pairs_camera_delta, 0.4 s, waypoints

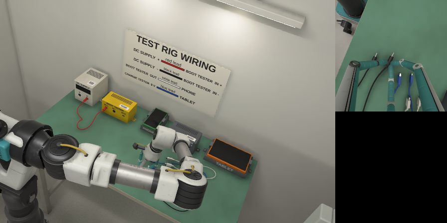R -123 268 1465, -37 58 73, 53 -51 67, 4, tips 0 -18 198, 4 1 199, -3 1 198. Base. Camera 1233, 16 -72 -68

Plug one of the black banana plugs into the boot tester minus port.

position x=-94 y=-74 z=+13 rotation rx=-3.0 ry=+16.0 rz=+15.5 grip=+14 thumb thumb_x=+0 thumb_y=+16 thumb_z=-5 index index_x=-24 index_y=-12 index_z=-12 middle middle_x=+21 middle_y=-12 middle_z=-10 | base forward=+0 left=+0 turn_left=+0.0
